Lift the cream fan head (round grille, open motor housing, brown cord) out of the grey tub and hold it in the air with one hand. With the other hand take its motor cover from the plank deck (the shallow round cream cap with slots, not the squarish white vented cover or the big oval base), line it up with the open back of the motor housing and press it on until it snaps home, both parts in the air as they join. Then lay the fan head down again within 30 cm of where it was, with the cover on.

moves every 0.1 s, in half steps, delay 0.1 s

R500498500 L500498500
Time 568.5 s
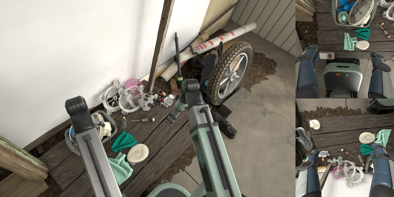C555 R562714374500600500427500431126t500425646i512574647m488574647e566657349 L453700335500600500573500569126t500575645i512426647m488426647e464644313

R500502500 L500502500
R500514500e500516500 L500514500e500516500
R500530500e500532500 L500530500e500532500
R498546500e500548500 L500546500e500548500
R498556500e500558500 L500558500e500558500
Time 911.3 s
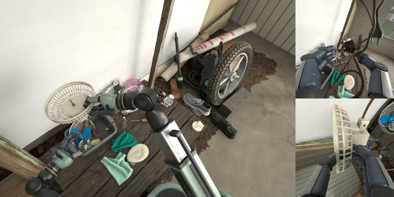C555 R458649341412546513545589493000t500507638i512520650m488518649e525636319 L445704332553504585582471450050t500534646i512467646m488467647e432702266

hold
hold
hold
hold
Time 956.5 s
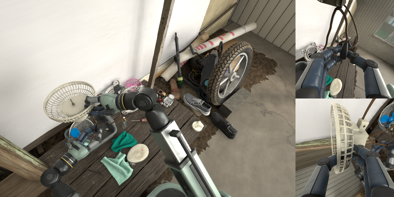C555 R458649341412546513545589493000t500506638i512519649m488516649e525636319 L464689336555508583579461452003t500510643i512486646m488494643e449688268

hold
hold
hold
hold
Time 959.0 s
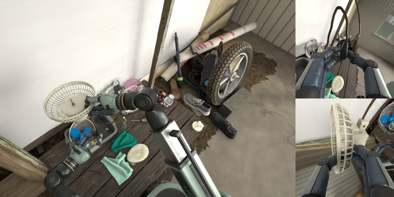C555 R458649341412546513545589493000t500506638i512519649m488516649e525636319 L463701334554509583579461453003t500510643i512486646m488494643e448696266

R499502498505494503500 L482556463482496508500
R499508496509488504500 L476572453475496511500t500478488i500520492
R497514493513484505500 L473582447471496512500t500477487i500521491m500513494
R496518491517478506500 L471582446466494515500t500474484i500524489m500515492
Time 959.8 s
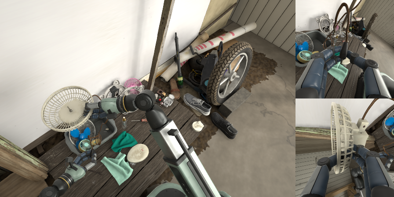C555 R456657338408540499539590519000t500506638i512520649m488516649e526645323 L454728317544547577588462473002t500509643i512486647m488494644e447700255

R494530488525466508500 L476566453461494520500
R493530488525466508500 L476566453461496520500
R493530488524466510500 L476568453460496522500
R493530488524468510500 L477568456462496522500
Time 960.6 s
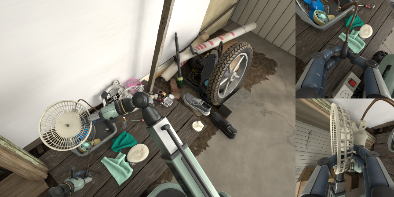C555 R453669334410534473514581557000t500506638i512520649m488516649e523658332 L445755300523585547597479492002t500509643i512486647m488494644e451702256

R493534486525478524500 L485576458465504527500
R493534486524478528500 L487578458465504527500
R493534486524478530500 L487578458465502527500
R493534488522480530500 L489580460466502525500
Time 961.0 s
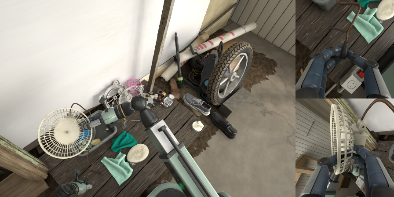C555 R451676331410525465493572569000t500507638i512519649m488516649e522668334 L442770292508596527599493493002t500509643i512486647m488494644e455709259

R493534488522480530500 L488578462470502524500
R491534486524480530500 L489580469475504521500
R491534486524480530500 L491580475480502516500
R491536486524482530500 L495578485488502509500
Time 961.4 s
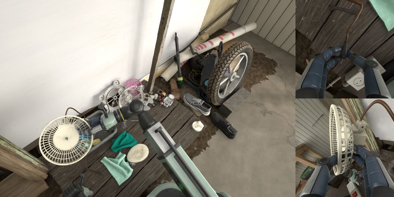C555 R450683328411515457473559576000t500507638i512519649m488516649e519678336 L440785286496599510599505491002t500509643i512486647m488494644e459719262

R491536486523486532500 L498574491493500504500
R491536486523490532500 L500568498
R491534486521494534500 L502560500
R493534486521498534500 L502546500500500502500
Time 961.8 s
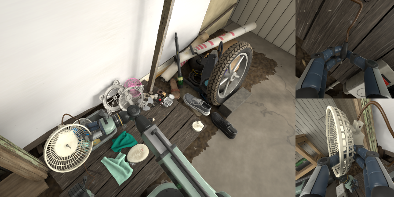C555 R448689326413506452458540581000t500507638i512518649m488516649e517689336 L440798285494600507599506491002t500509643i512486647m488494644e460730263

R493536486521500536500i500466482 L500532500t500474484i500524489m500516491
R493536484522502538500 L500518500t500479488i500520492m500512494
R491536484522504538500 L500510500
R491536484520504537500
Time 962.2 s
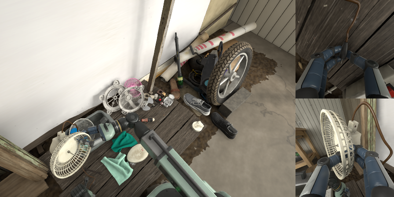C555 R447696323412493452452519586000t500507638i512517649m488517649e517700333 L440803285493600507599507491003t500510643i512486647m488494644e460733264

R491536486521504536500 L500502500
R491534486521504536500 Lt500476485i500523489m500515492
R491532486519504533500 Lt500473483i500525488m500517491
R491528488516502530500 Lt500470480i500528486m500519489
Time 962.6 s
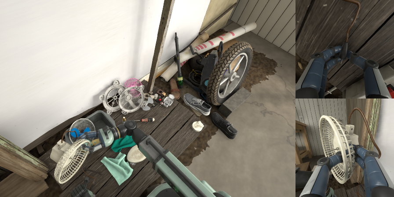C555 R445703320414481453453497588000t500506638i512516649m488516649e515712331 L440803285493600507599507491002t500509643i512486647m488494643e460734264

R492524490513502525500
R496516493510502519500
R497510495507502514500
hold
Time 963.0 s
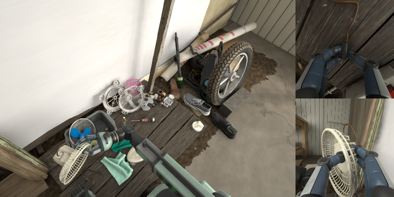C555 R444707319416474452455484588000t500507638i512516649m488516649e513718331 L440803285493600507599507491002t500509643i512486647m488494643e460734264

R499498498
hold
R500496498498500501500
hold
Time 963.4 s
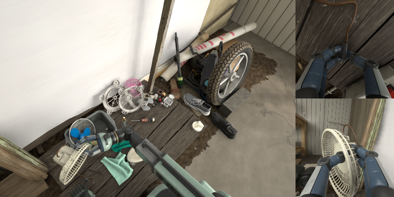C555 R444707319416474452455483588000t500507638i512516649m488516649e512719330 L440803285493600507599507491002t500509643i512486647m488494643e460734264

R500496500
hold
hold
hold
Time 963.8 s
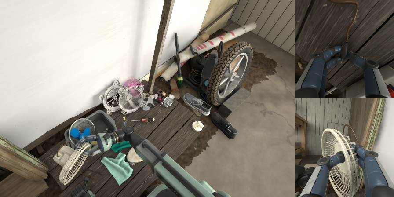C555 R444707319416474452455484588000t500507638i512516649m488516649e512719330 L440803285493600507599507491002t500509643i512486647m488494643e460734264

hold
hold
hold
hold
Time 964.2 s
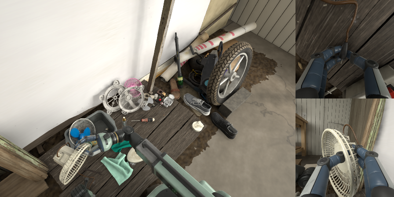C555 R444707319416474452455484588000t500507638i512516649m488516649e512719330 L440803285493600507599507491002t500509643i512486647m488494643e460734264

hold
hold
hold
hold
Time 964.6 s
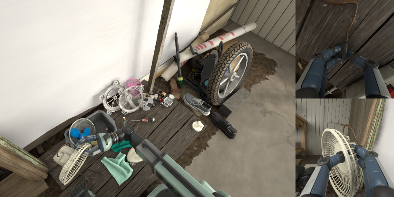C555 R444707319416474452455484588000t500507638i512516649m488516649e512719330 L440803285493600507599507491002t500509643i512486647m488494643e460734264

hold
hold
hold
Lt500479488i500519492m500513493
Lt500495498i500505499m500503499
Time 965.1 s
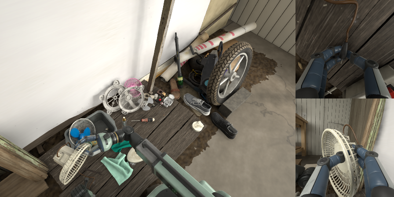C555 R444707319416474452455484588000t500507638i512516649m488516649e512719330 L440803285493600507599507491002t500509643i512486647m488494643e460734264

Lt500501500i500499500m500499500
Lt500503500i500497500m500496500
Lt500506500i500494500m500491501
L500500500t500522501i500481499m500474503
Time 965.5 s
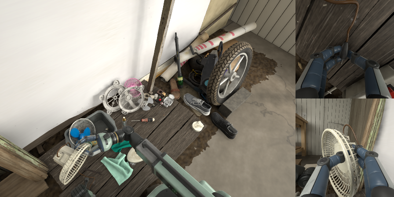C555 R444707319416474452455484588000t500507638i512516649m488516649e512719330 L440803285493600507599507491007t500513644i512483647m488493643e460734264

Lt500522501i500480499m500469503
Lt500515501i500485499m500469502
Li500493500m500476501
Li500499500m500482501
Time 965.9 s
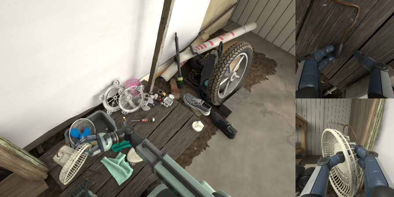C555 R444707319416474452455484588000t500507638i512516649m488516649e512719330 L440803285493600507599507491052t500534645i512462646m488467645e460734264

Li500503500
Li500506499
Li500509500m500490502
R500494498 Li500511499m500492502
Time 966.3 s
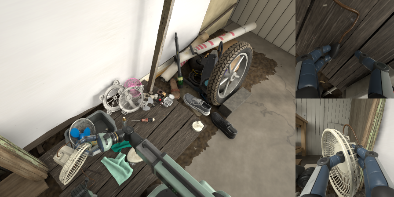C555 R444707319416474452455484588000t500507638i512516649m488516649e512719330 L440803285493600507599508491057t500534645i512458646m488462645e460734263

R500492498498502501500 L500500500i500512499
R500488498498506501500 L499496498i500514499m500493502
R502484499500508502500 L497488495500500498500i500515499m500494502
R503482497500510502500 L494476490i500516499m500494502
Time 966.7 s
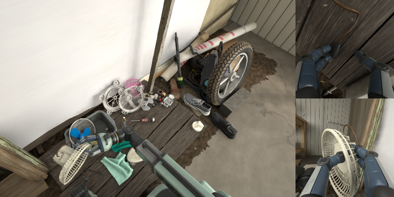C555 R444706319415474454457484589000t500507638i512516649m488516649e513718329 L439802285493600507599508491055t500534645i512460647m488463647e460733263

R503482497500512502500 L489464485502500499500i500514498m500495501
R503480497498514501500 L478450479505500495500i500505499m500501500
R505480497498514501500 L468438470512500493500i500496501m500507499
R505480497500512502500 L456428461519500490500i500493502m500508499
